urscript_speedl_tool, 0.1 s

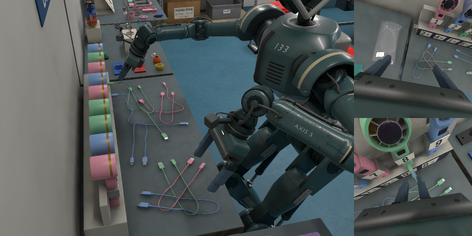R -231 663 1257, -55 84 1, 2 0 100, 23. L 65 571 607, -51 85 -10, -21 -1 98, 110. Base. Camera 791, 0 57 82, 100 1 0

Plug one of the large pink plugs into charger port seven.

speedl(in_tool([-0.103, 0.006, -0.071, -0.50, -0.03, 0.90]), a=5) # right
rq_move(201) # right
speedl(in_tool([0.000, 0.000, 0.000, 0.00, 0.00, 0.00]), a=5) # left
rq_move(0) # left
set_base([0.000, 0.000, 0.00])
